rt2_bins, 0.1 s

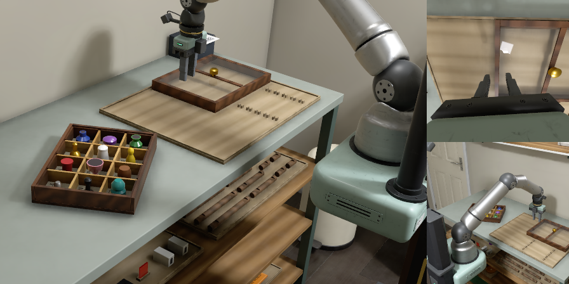R 665 -74 93, 2 0 -100, 10 -100 0, 35. Camera -344 1392 834, 46 -75 -47, -83 -56 8

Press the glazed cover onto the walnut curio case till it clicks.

0 129 109 128 128 129 124 174
